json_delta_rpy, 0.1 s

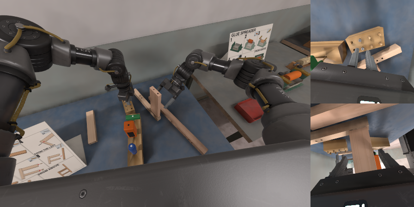R 479 -88 144, -40 68 -61, -87 -50 0, 92. L 533 97 99, 0 -1 -100, 96 -27 0, 20. Base. Camera 120 -10 657, 56 -8 -83, -14 -99 0

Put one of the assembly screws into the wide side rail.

{"right": {"position": {"x": 0.4, "y": -0.8, "z": -3.9}, "rotation": {"roll": 6.0, "pitch": 3.4, "yaw": 0.2}}, "left": {"position": {"x": 0.0, "y": 0.2, "z": -0.5}}}
